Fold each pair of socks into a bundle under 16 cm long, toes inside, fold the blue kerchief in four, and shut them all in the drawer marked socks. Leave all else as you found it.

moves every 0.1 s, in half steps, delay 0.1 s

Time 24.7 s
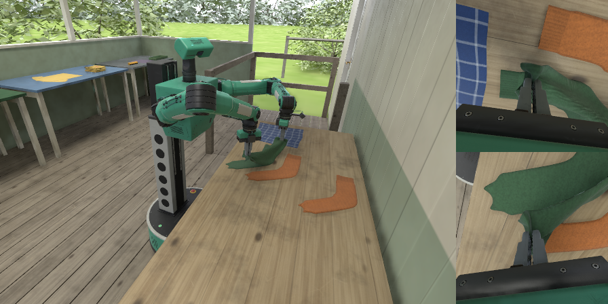C528 R525650529500600500596500528004e475558459 L578650580500600500469500405003e574595673

R454566539502500501500e543526518 L452566541
R458550534 L459550537
R468534527 L468534527
R481518516 L479518515
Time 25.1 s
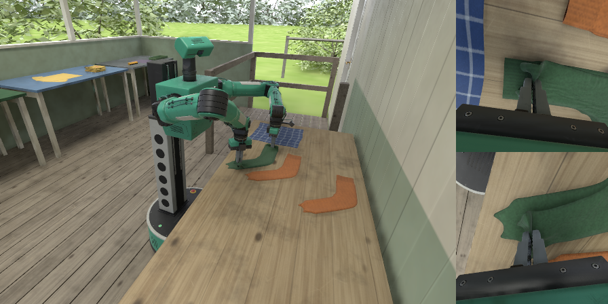C528 R515665537499600500596501528004e485563463 L569665588500600500469500405003e572602681

hold
hold
hold
hold
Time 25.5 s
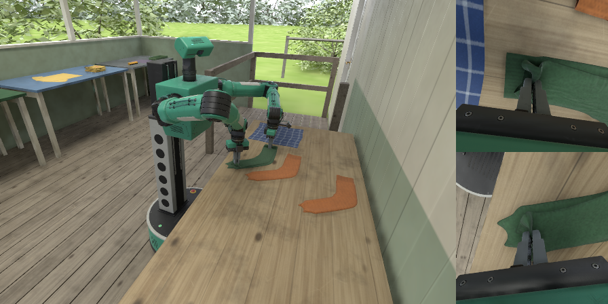C528 R513667539499600500596500528004e487564464 L566667590500600500469500405003e571603682

R498494499500500500540 L500494500500500500540
R498492499500500500540 L499490502500502500540
R497494495501500498540 L504492507500502500540
R498502491499500498521 L509498511
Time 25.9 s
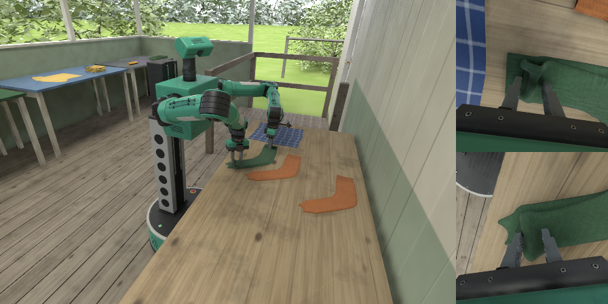C528 R513666539499600500596500528042e486564464 L567666590500600500468500405042e571603682

R500516494 L508508508
R498528499 L501514502
R498522501 L498510499
hold
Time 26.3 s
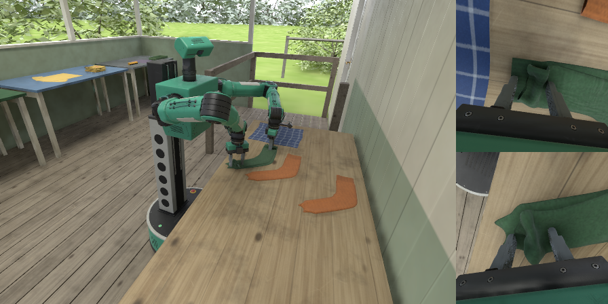C528 R513670538500600500596500528052e487566463 L568668592499600500468500405051e570603684

hold
hold
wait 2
R498504499499500502460 L498500499500500500460
R498504501499500502490 L498500499500500500460
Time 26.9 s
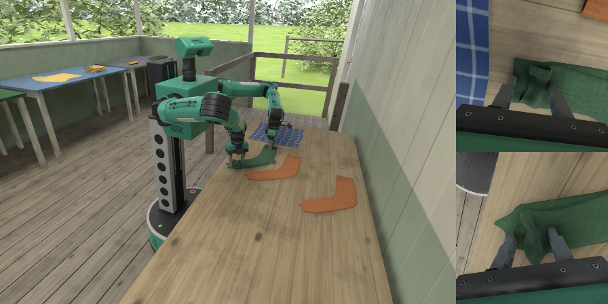C528 R513670538501600500596499527052e487566463 L568668592500600500468500405051e570603684

R496502501499500502490 L498502501500500500460
R496502501500500500490 L498502501500500500490
R496504501500500500490 L498502501501500498495
R496504499499500502490 L498502501501500498494
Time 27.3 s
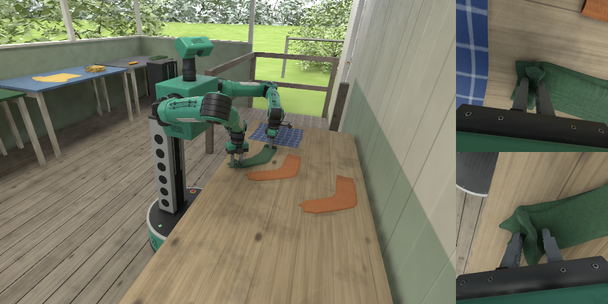C528 R514670539501600500596499527030e487566463 L568669592500600500468500405012e570604684

R496504499499500502490
R496504499499500502490
R494504498499500502490
R494504498499500502493
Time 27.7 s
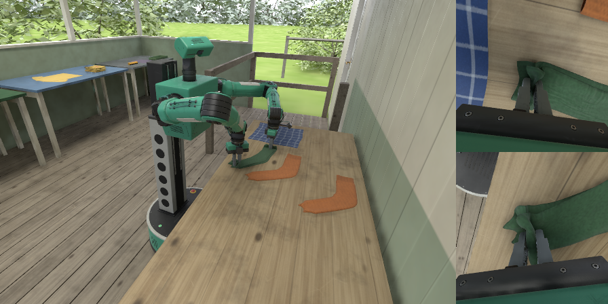C528 R514670539501600500596499527012e487567463 L568669592500600499468499405007e570604684

R495504497499500502494
hold
hold
hold
R511480507501492498490e502484509 L499500502495504505500
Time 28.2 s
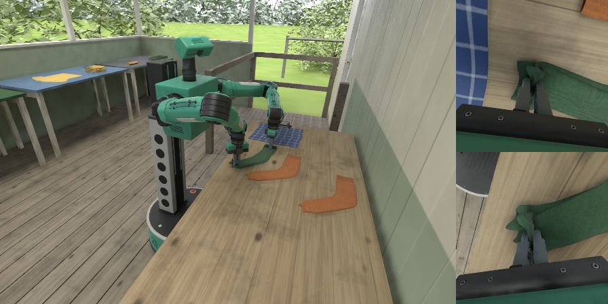C528 R513670539501600500596499528005e487567463 L568669592500600499468499405007e570604684

R524456519503484497500 L499498502489510509500
R539444531503482495500 L499498502486512513500
R550444536504480493500 L498496501486512513500
R557454542504480493500 L498496499487510511500
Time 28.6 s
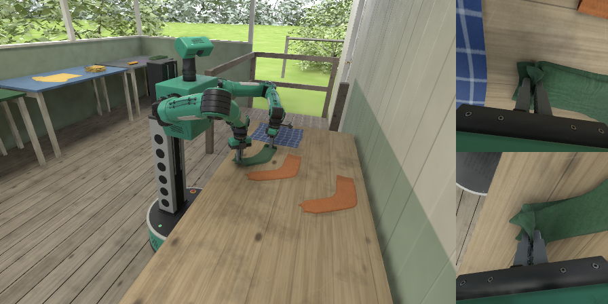C528 R519662542503600502593497536005e487562465 L568668592494600493463491408007e569605688

R562466546504480493500 L498496499487510511500
R564480548504480493500e538502537 L498496499487512511500
R566492549504480493500e541512538 L500494500487512511500
R567506549505480491500e544524537 L498494499486512513500
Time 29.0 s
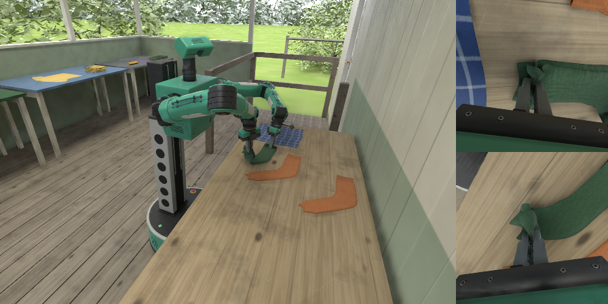C528 R533655552507600506586491550005e494560472 L568668592484597484456478413007e566606693

R566520547506480491500e544532537 L498496499487510511500
R556534540506480491500 L498498499490506506500
R545542533505480491500
R533540523504484493500
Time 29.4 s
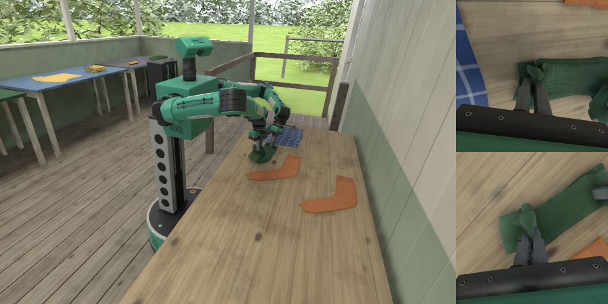C528 R547659563511599511577485562005e503566480 L568667592476594476452467419007e565608696

R522532516503488495517
R511518507
hold
hold
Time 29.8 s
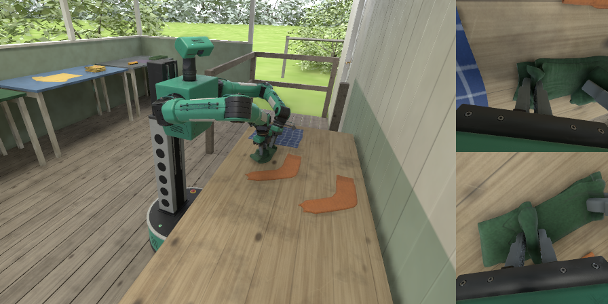C528 R553666567513598514571481568022e507573484 L568667592476594476452467419007e565608696

R496492499
R489462493
R480432482500498500500
R462422465e453454458 L496496499
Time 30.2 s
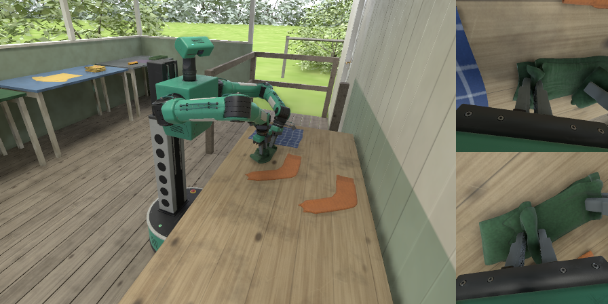C528 R552663566514598514571481568022e506571482 L568667592475594476452467419007e565608696

R446430448e439454448 L497494497
R432448436497500503500 L492476490505504495500
R426466428494500507500 L484454481509508490500
R421482425491500510500 L479444471512508487500
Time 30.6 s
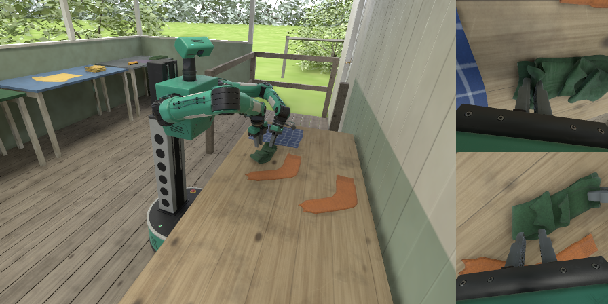C528 R542648556513598513570482569022e493561472 L567665591476595478451468419007e565607695

R418494422489500511500e436488452 L475444464514508485500
R419500424489500511500e437488458 L470450459512510485500
R422500427489500511500 L465458453512510487500
R432500436489500511500 L462472448514510487500
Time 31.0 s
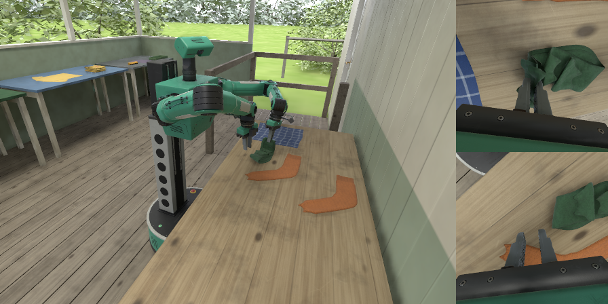C528 R525646539506600506571491570022e478558460 L562653583486598488443482420007e571600683

R446500448491500510500 L459486443514512485500
R469502471 L459504443513512483500e518482397
R488500491 L463520446513512483500e511486397
L466536456512510485500e506496408
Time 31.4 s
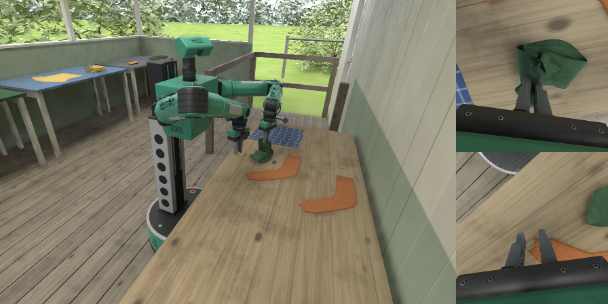C528 R513646528500600501571500570022e468558454 L554650571496600499435497424006e576596662

L471544463512510485500
L478542473510508486500
L486534482507506489500
L491520494503504495500
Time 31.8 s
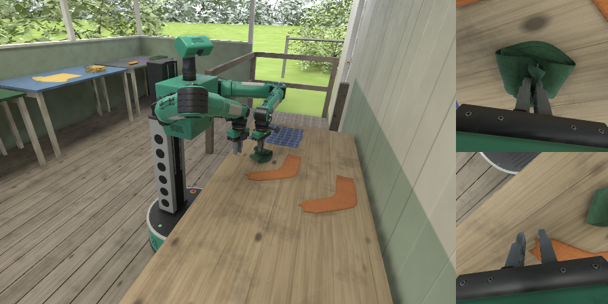C528 R513646528499600500571500570022e468558454 L548659562508599509430512429006e576596644

hold
hold
hold
hold
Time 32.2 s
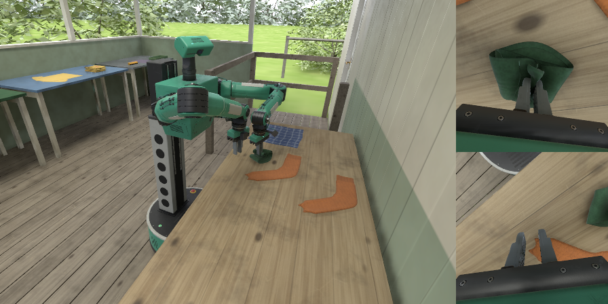C528 R513646528499600500571500570022e468558454 L547662561511599511430515431006e576597641

L500498500500500500517
hold
L498498501
hold
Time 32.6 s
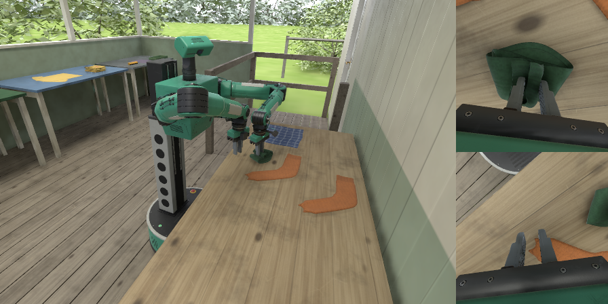C528 R513646528499600500571500570022e468558454 L547662561510599511430515431023e576597640

L498492501
L495464497
R502500499500502500518 L496434491500500500516
R523502483500508500500 L527430485499494502500
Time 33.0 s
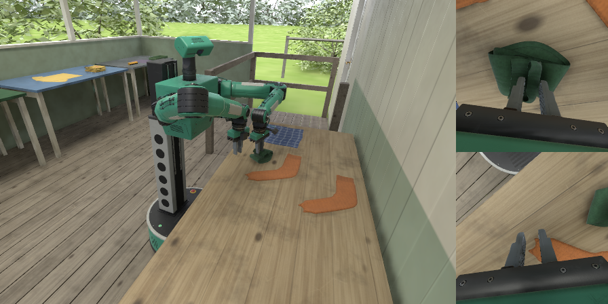C528 R514646528499600500571500570022e468558454 L546657560510599511430515431023e576595640

R546504469498514499500 L565444480497488503500
R563506459498520499500e504508501 L593472479495484503500
R570506455500522500500e508508502 L607496481495482503500e499500512
R571504453500522500500e510512501 L610508482495482503500
